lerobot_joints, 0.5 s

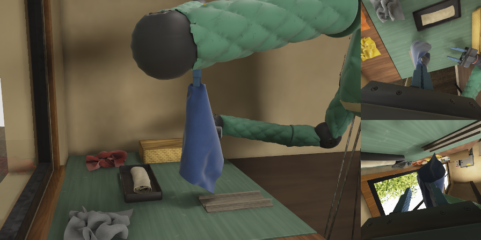R joints 21 18 -37 94 103 -73 -77, 637 94 147, -30 94 -18, -95 -30 0, 49. L joints 62 61 -59 134 84 -103 -93, 558 261 387, 0 0 -100, 31 -95 0, 3. Torso joints 823. Base. Camera -20 1178 467, 56 -81 -18, -82 -57 1
{"right_j1.pos": 21.0, "right_j2.pos": 18.1, "right_j3.pos": -37.1, "right_j4.pos": 94.0, "right_j5.pos": 102.8, "right_j6.pos": -73.0, "right_j7.pos": -76.7, "right_grip.pos": 45, "left_j1.pos": 61.8, "left_j2.pos": 60.7, "left_j3.pos": -59.4, "left_j4.pos": 133.8, "left_j5.pos": 83.6, "left_j6.pos": -103.1, "left_j7.pos": -93.4, "left_grip.pos": 2, "t1.pos": 822.8, "forward.pos": 0.0, "left.pos": 0.0, "turn_left.pos": 0.0}

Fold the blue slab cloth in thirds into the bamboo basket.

{"right_j1.pos": 21.5, "right_j2.pos": 16.8, "right_j3.pos": -37.7, "right_j4.pos": 93.0, "right_j5.pos": 102.6, "right_j6.pos": -73.0, "right_j7.pos": -76.7, "right_grip.pos": 42, "left_j1.pos": 61.7, "left_j2.pos": 60.8, "left_j3.pos": -59.4, "left_j4.pos": 133.8, "left_j5.pos": 83.6, "left_j6.pos": -103.1, "left_j7.pos": -93.4, "left_grip.pos": 4, "t1.pos": 822.9, "forward.pos": 0.0, "left.pos": 0.0, "turn_left.pos": 0.0}
